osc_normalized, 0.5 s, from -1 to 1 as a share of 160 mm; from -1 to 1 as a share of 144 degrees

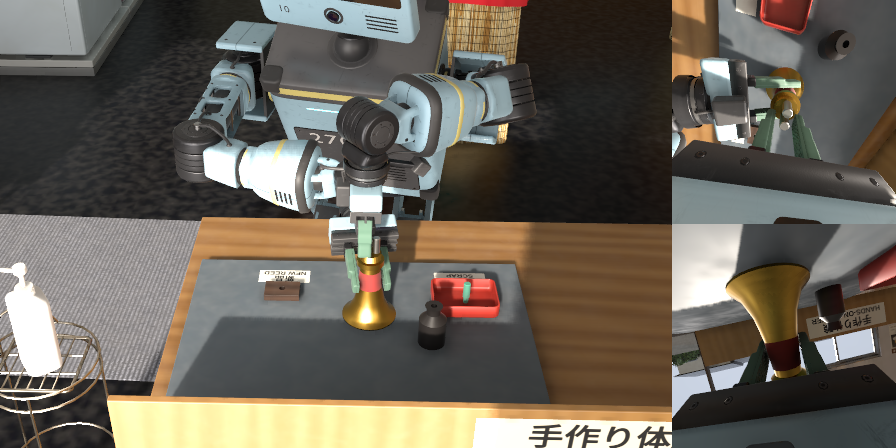R 633 155 88, 87 35 -34, -37 93 0, 40. L 626 141 157, 0 0 -100, 97 23 0, 24. Base. Camera 1740 388 933, -81 -21 -54, -26 97 0

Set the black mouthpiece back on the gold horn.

[0.000, 0.000, 0.000, 0.000, 0.000, 0.000, 0.53, 0.056, 0.162, 0.264, 0.000, 0.000, -0.003, 0.46, 0.000, 0.000, 0.000]
